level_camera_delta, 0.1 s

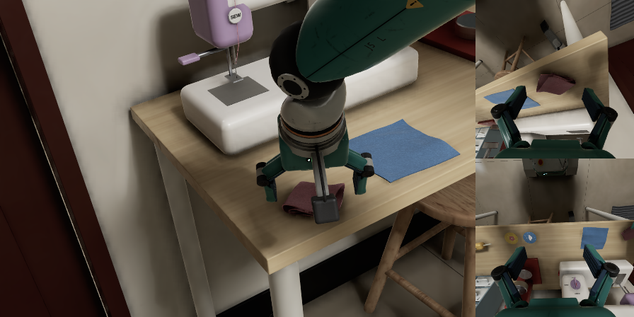R 388 225 681, 0 100 0, -88 0 -47, 96. L 40 426 565, 1 92 39, -100 0 3, 95. Camera 1214, -7 54 84, 99 13 0

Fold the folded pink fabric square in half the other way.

R500500500500500500500 L499507493513500499501
